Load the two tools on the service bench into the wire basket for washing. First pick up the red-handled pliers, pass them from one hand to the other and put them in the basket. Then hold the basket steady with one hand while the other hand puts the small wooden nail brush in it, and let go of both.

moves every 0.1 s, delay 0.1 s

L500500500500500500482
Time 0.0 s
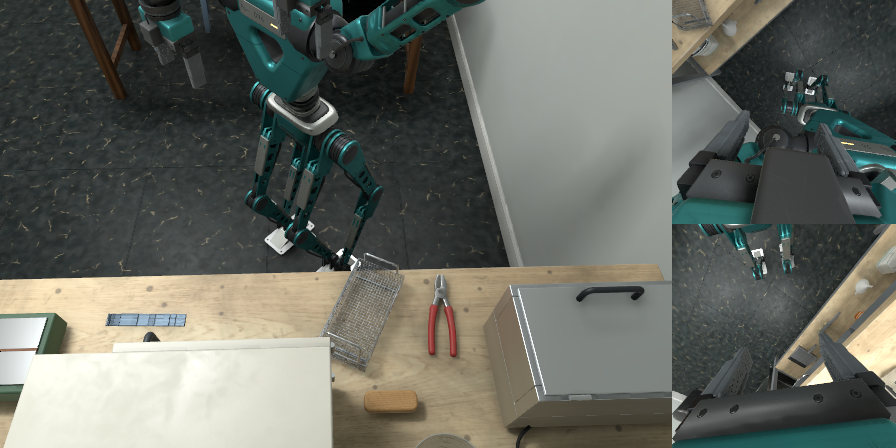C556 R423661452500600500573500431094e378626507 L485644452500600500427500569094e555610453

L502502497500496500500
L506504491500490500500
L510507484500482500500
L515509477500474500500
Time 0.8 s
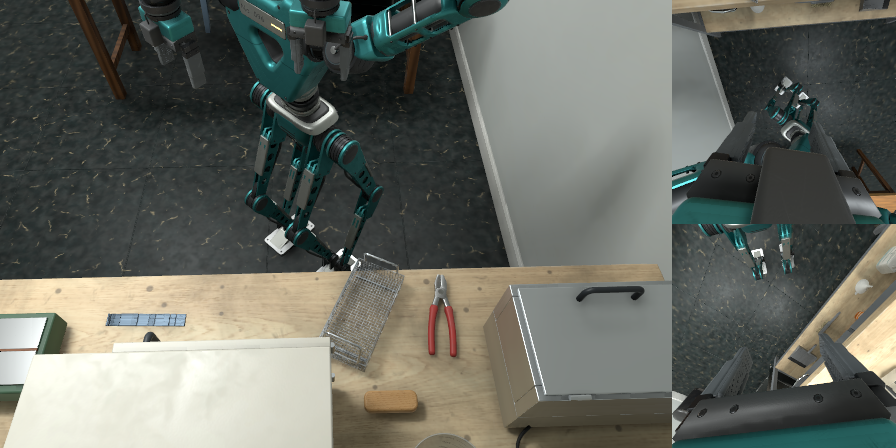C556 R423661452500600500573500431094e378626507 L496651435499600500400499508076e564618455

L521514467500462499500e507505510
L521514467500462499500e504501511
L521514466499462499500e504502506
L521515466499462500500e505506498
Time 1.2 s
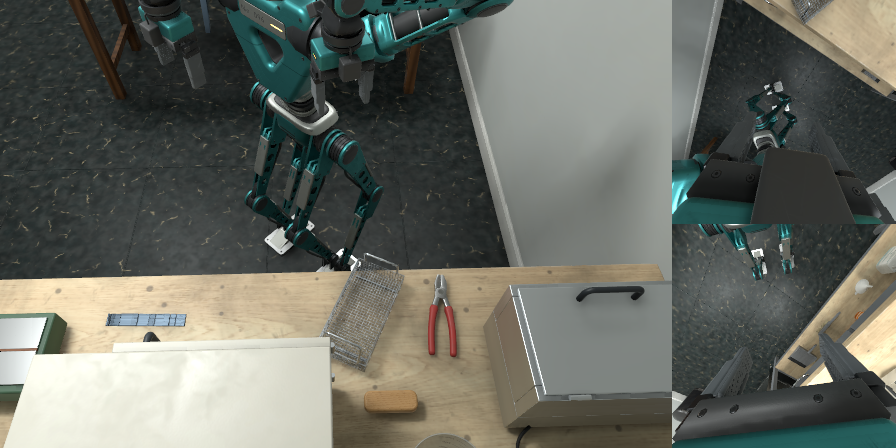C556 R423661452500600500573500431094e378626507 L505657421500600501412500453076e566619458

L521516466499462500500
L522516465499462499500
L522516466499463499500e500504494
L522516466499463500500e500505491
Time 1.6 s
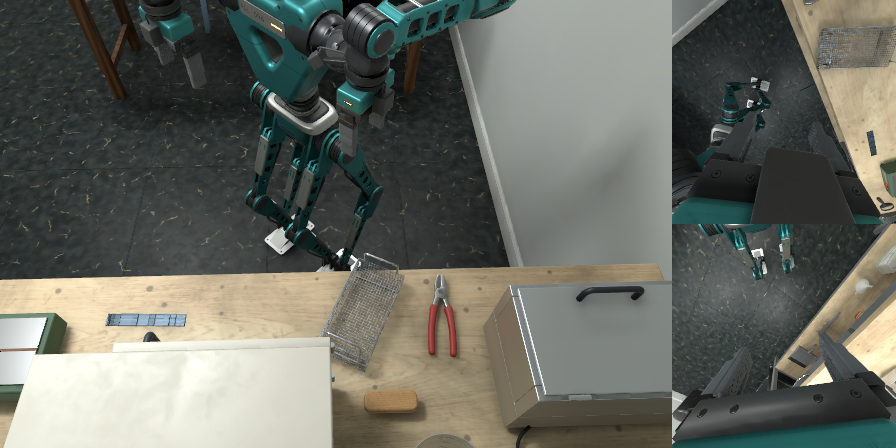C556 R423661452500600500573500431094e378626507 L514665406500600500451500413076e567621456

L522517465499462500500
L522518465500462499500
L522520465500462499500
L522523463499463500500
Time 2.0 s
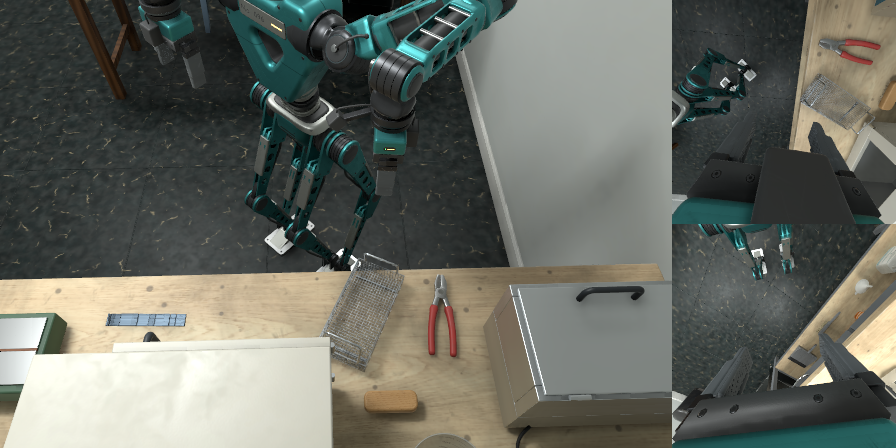C556 R423661452500600500573500431094e378626507 L523672393500600501500501400076e565620453

L523526462499463500500
L524529462499462500500
L524532461499462499500
L525534460500463499500
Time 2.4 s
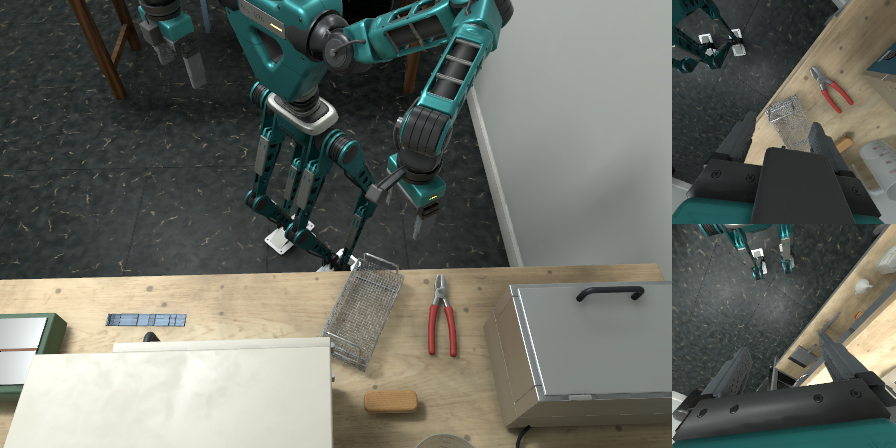C556 R423661452500600500573500431094e378626507 L535685374500600501560500420076e561621442

L525537459500464500500
L524538460499465500500
L523539462499467499500
L521541464499470499500
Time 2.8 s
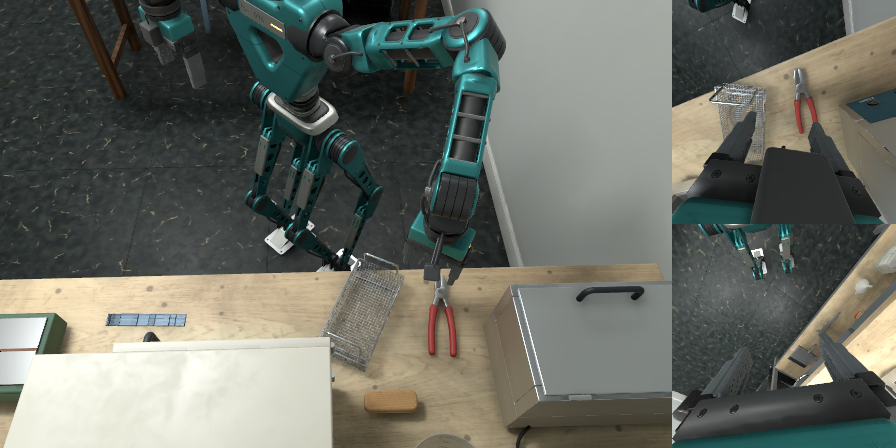C556 R423661452500600500573500431094e378626507 L546702357500600501593500462076e557631428

L517540470499476500500
L512537479499483500500
L507530488499489500500
L503522494499495500500
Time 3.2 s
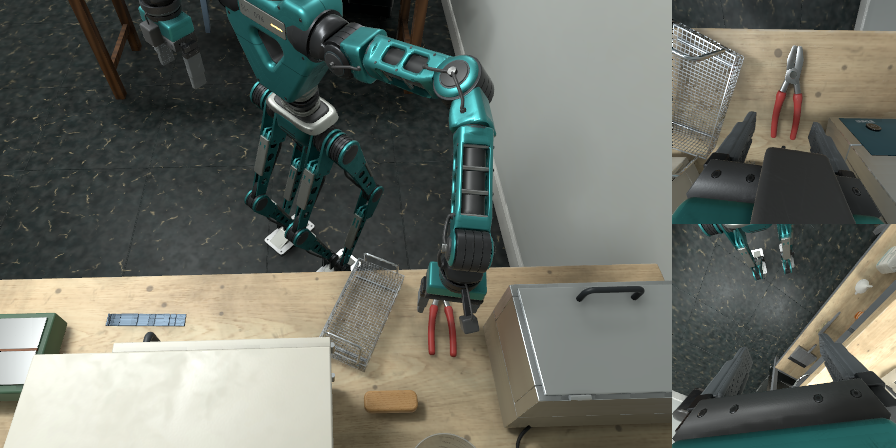C556 R423661452500600500573500431094e378626507 L551717349500600501599500488076e555642420

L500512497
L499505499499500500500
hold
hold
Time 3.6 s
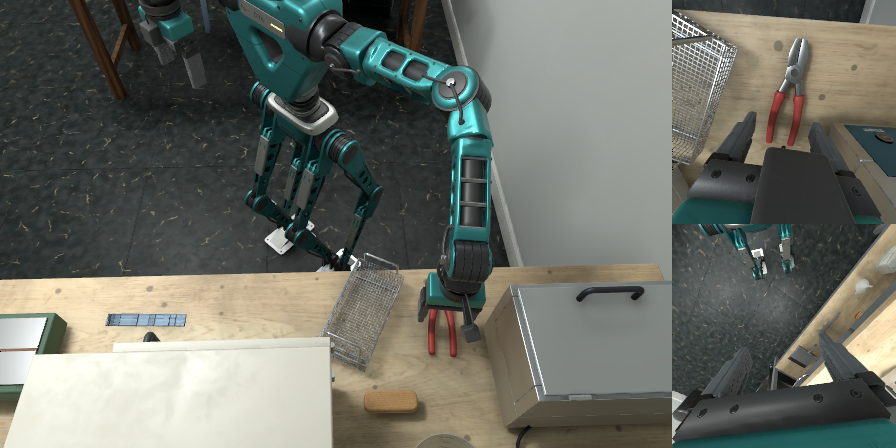C556 R423661452500600500573500431094e378626507 L552721347500600500600500491076e555646418

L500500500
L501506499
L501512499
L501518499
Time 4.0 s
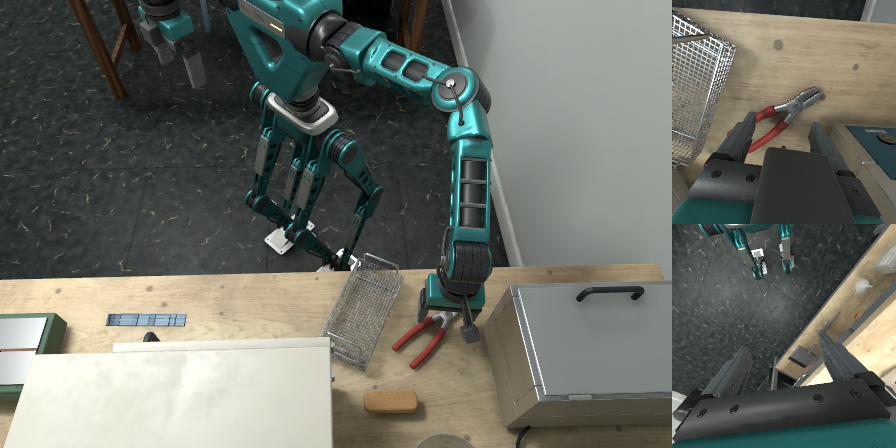C556 R423661452500600500573500431094e378626507 L552723347500600500600500491076e555647418

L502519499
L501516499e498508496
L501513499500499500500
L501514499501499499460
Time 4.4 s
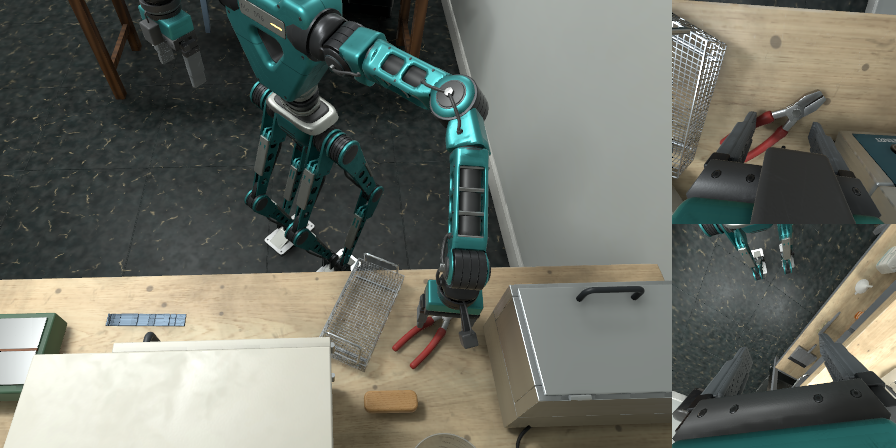C556 R423661453500600499573499431094e378626507 L552728347499600500600501491076e554651416

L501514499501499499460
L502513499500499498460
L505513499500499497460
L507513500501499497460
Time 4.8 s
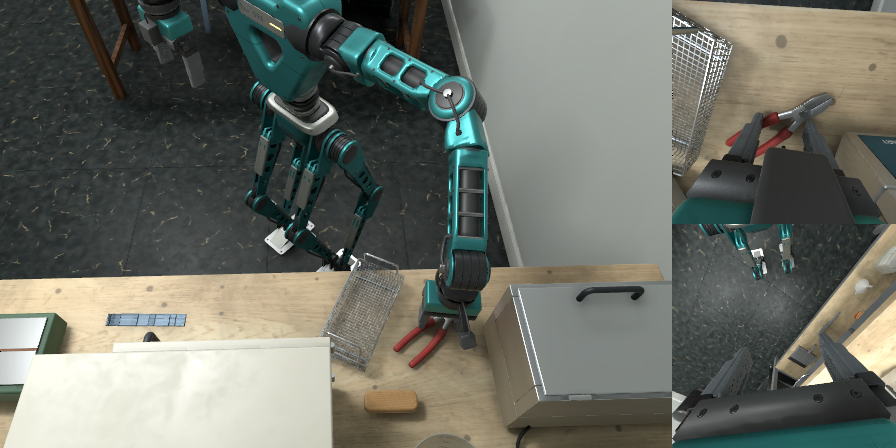C556 R423661453500600500573499431094e378626507 L551728347497600500600503491054e554651416

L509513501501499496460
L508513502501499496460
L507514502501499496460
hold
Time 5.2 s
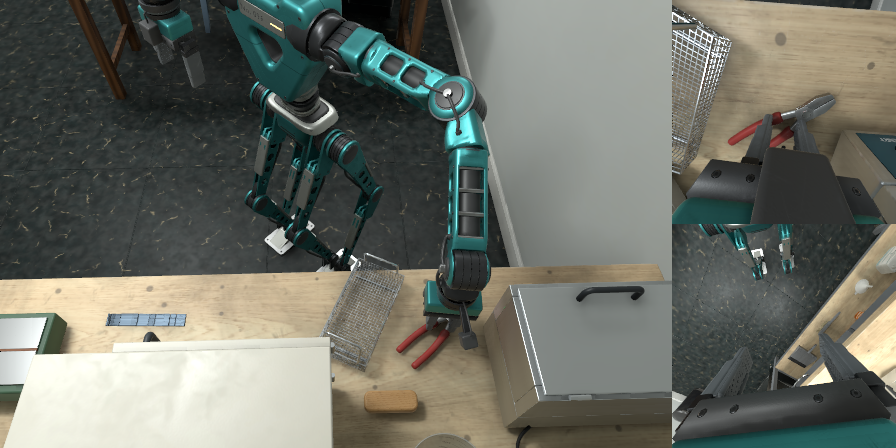C556 R423661453500600500573499431094e378626507 L551727346498600499600502492022e554651416

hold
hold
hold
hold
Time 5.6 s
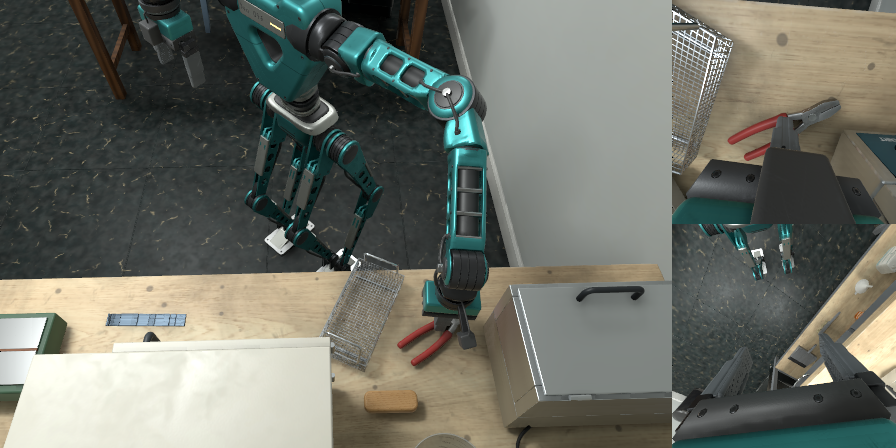C556 R423661453500600500573499431094e378626507 L551727346499600499600501492000e554651416

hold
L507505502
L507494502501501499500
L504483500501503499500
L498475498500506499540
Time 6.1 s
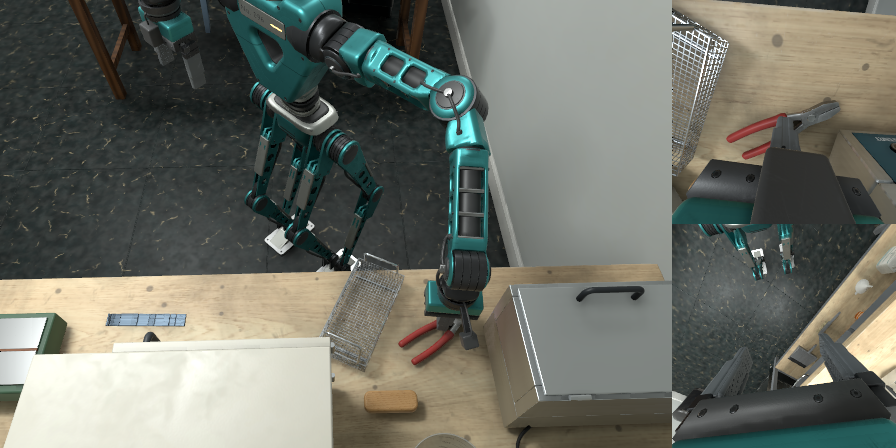C556 R423661452500600500573500431094e378626507 L553727347499600501600501491000e554649417

L496484497500513499540
L495495494499519500540
L494502493500524501540
L492502492500528501540
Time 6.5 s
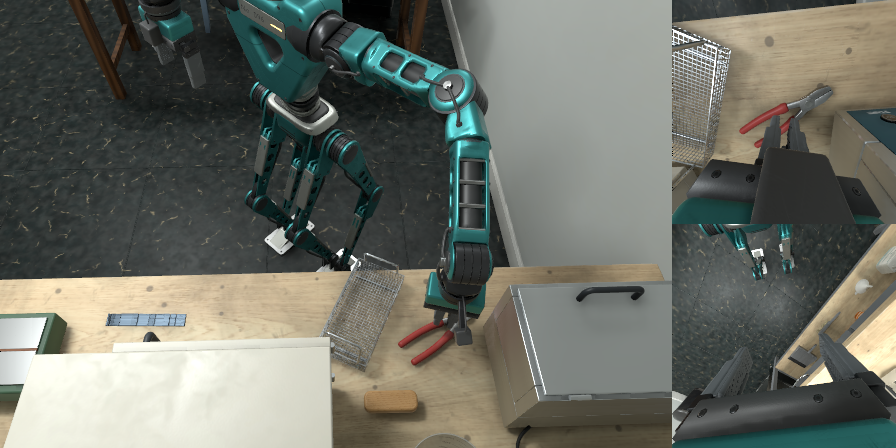C556 R423661452500600500573500431094e378626507 L551720345500600500595500469023e553648416

L491503492499530500540
L492503492499530500540
L493502493499526500500
L494501494500521500500
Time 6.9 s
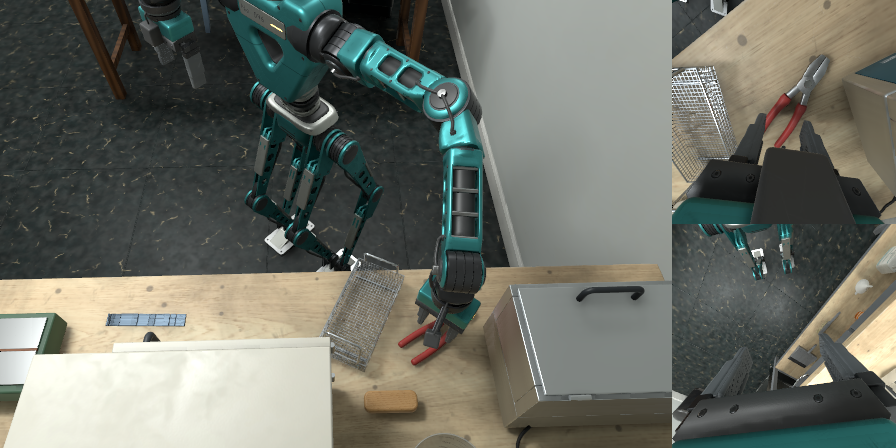C556 R423661452500600500573500431094e378626507 L548721342500600500576500435054e550649414

L496501495500516500500
L497501497500510501500
L498501498499505501500
hold
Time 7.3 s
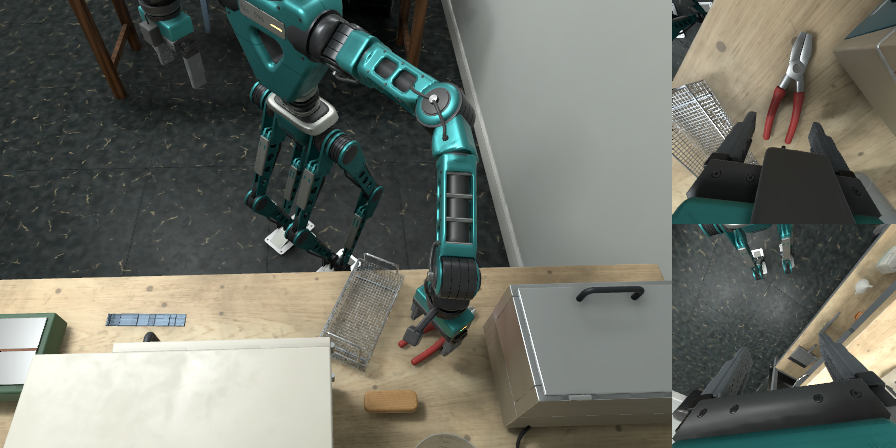C556 R423661452500600500573500431094e378626507 L546722340499600500557500418076e548650412

hold
hold
L501506501
L501512501501501500500
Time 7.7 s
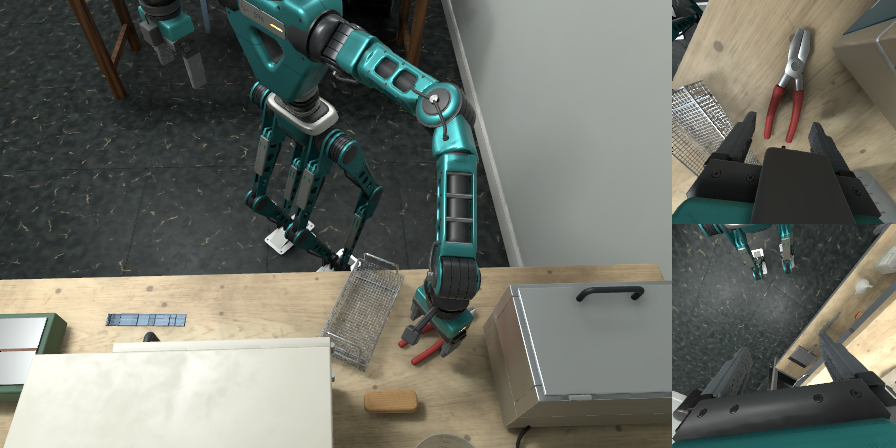C556 R423661452500600500573500431094e378626507 L546723340499600499556500417076e548650412

L501517501
L501518500500501499500
L501515500
L500511500500501500500
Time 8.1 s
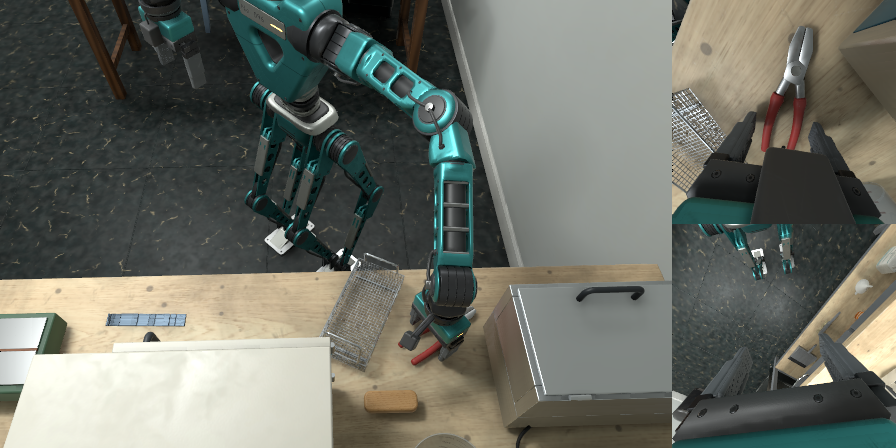C556 R423661452500600500573500431094e378626507 L546729340500600500555500416076e547652411

hold
hold
L500500500
L500500500500500500460
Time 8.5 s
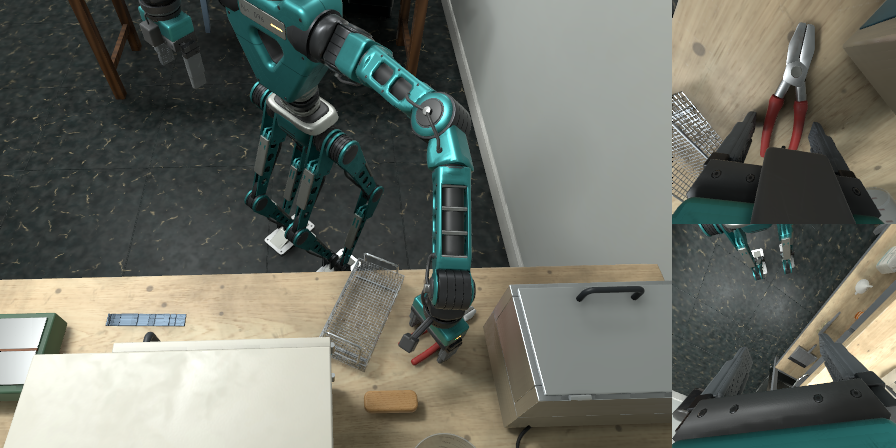C556 R423661452500600500573500431094e378626507 L546731340500600500554500416076e546653410

L501500500500500500460
L500500500500500500460
L500500500500500500460
L500500500500500500460
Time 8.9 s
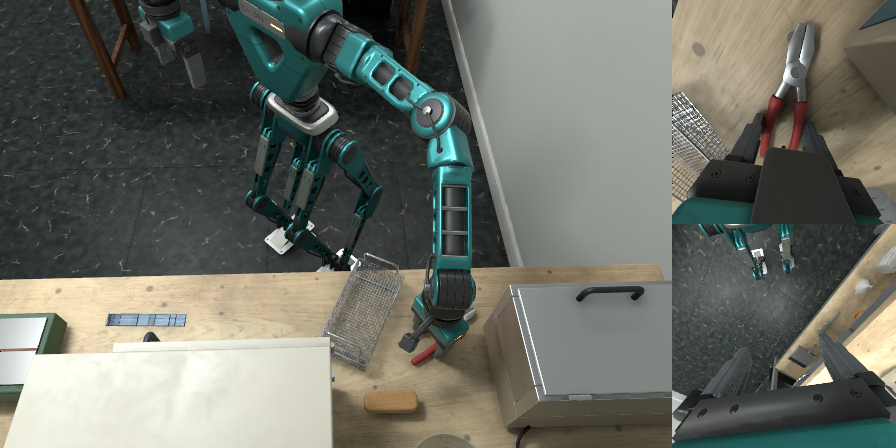C556 R423661452500600500573500431094e378626507 L546731340500600500554500416054e546653410

L500500500500500500490
L500500500500500500490
L500500500500500500490
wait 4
R503502498502502496484 L500490500
R507505496504505491500 L500478500
R512508493506507486500 L500464500
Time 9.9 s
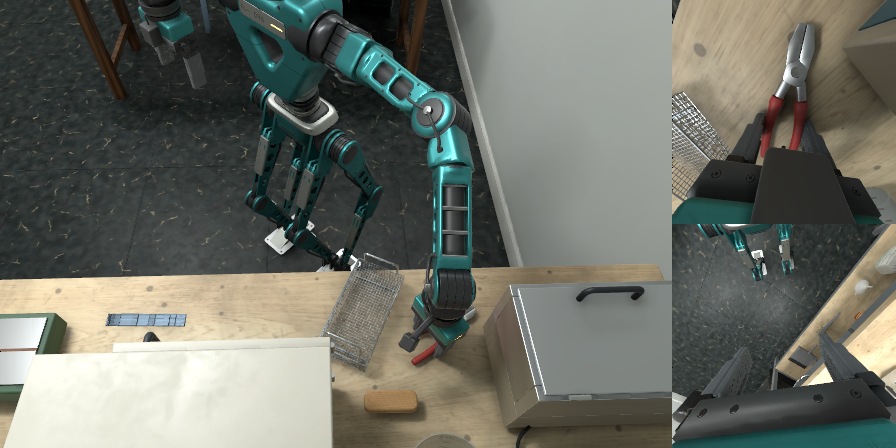C556 R424662452504600502571498430092e377627505 L546728340499600500554500416054e547652411

R515510491508510482500 L498454502
R518512489510512478500 L491453507500502503500
R519512488510512477500 L483459514500503507500
R517510489509510479500 L476471521501504510500e518488518
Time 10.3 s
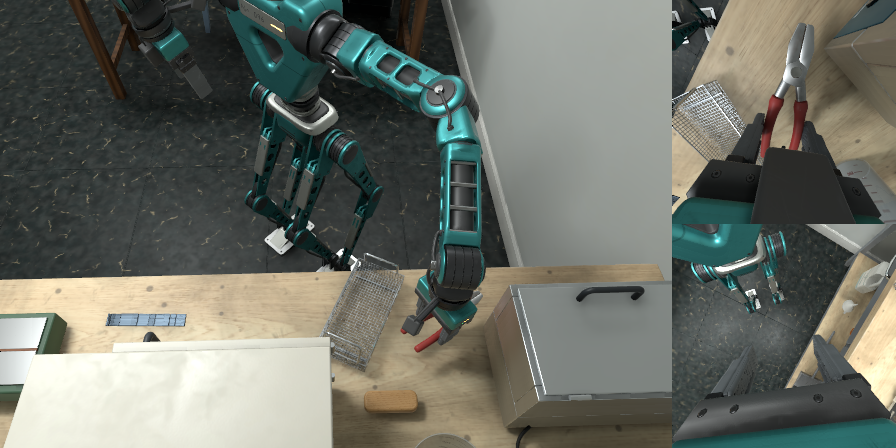C556 R430665448529595511560490420078e376635502 L544712341497600499553501415054e550647414

R514508491508509482500 L471482525502504512500e515485518
R513507491508509483500 L468486528502505513500e512481519
R516508489509510480500 L462485533501506516500e514482522
R518509487510512477500 L456483539501506518500
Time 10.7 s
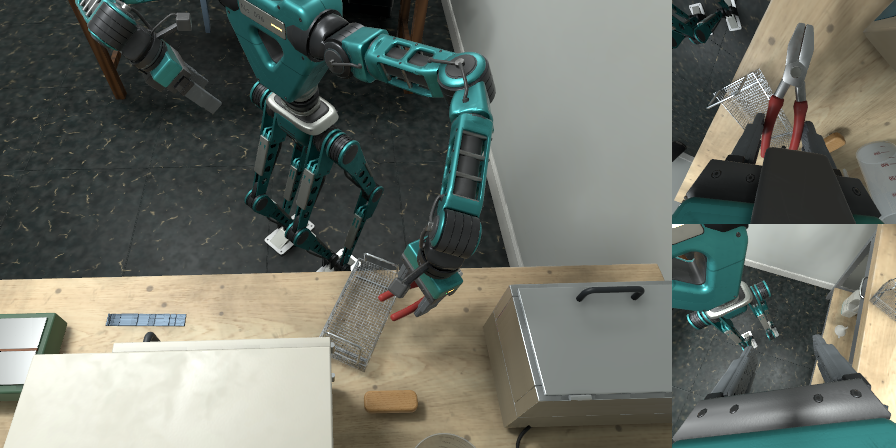C556 R438670443560578516542487410078e374649497 L531702353478598502545512412054e559638425

R518509486510513476500 L452481541502507520500
R517509485511513476500 L451480542502508520500
R517508484511513476500 L452480542502507520500
R517508484511513476500e499537502 L453480541502507520500
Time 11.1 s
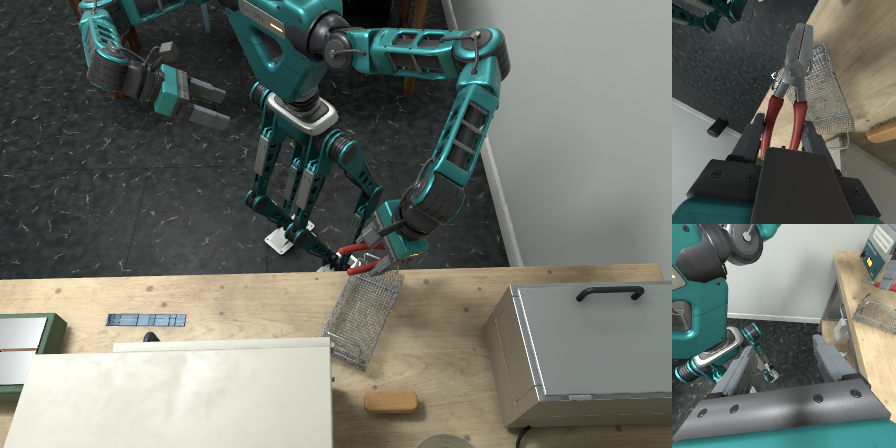C556 R446674436587548513519492402078e373666497 L510694371452587507530524408054e566636435

R516508484510513476500e500538504 L453479541501508520500
R515509483510513476500e503540504 L453479541501507520500
R514508483511513475500 L453479542502507521500
R514508483511513475500 L453478542502508521500
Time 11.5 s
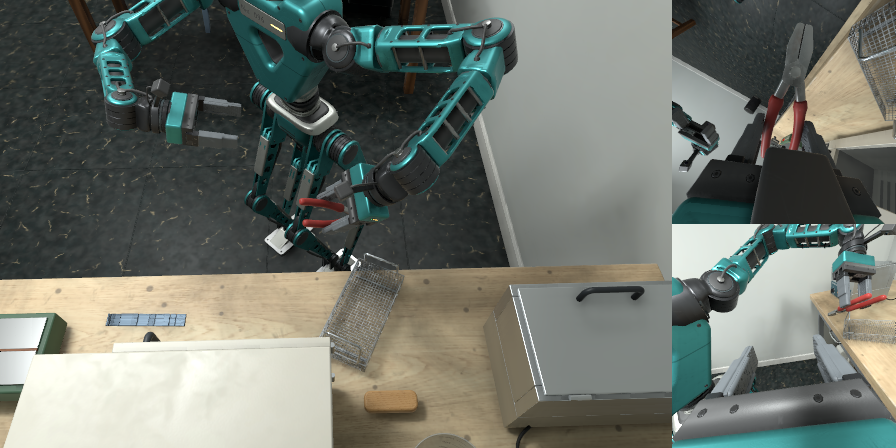C556 R453677429599512499499505400078e374683498 L490686389429569515512533406054e570639441

R513508483511512476500 L454478541501508520500
R512508483510512478500 L456479539501507519500
R510507485509511481500 L462482534501506517500
R507506488507509484500 L469484528501505514500
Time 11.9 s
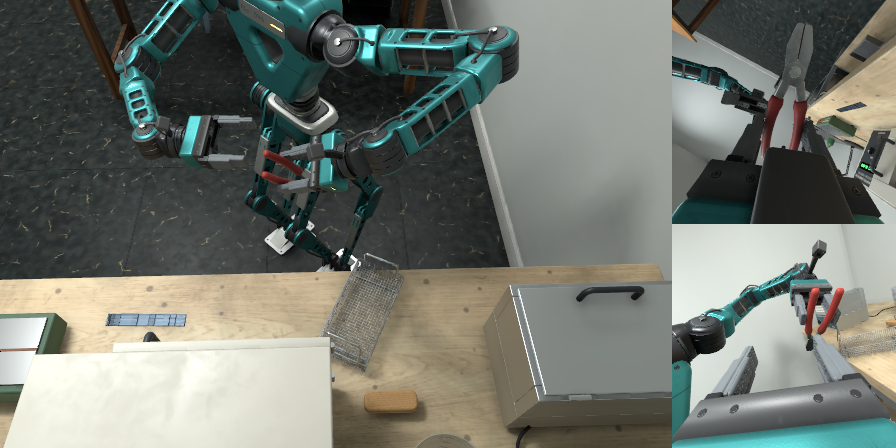C556 R458681422596479480486524404078e381701501 L470677406415546525491535407054e572645441

R505504492505506488500 L478488520501503510500
R503503494503504492500 L486492513501502507500
R502501497502502496500 L493496507
R501500499
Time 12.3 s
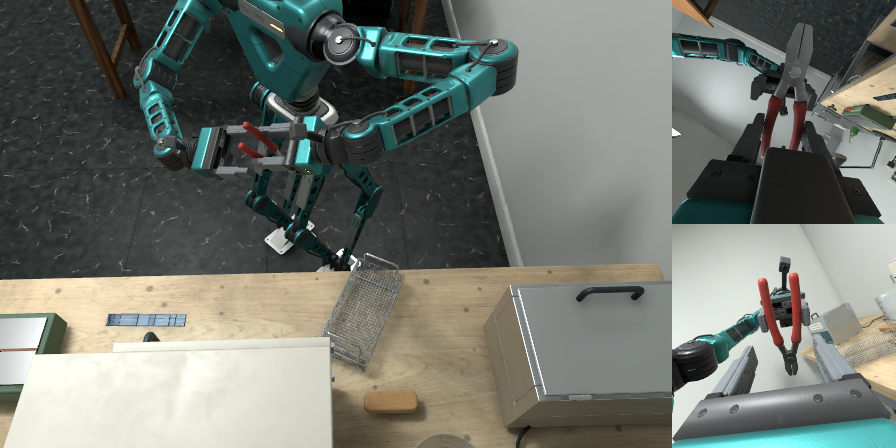C556 R460683418589466471482533407078e386708503 L462673414411534529483534408054e572648439

hold
hold
R506498499
R512495497500500499500
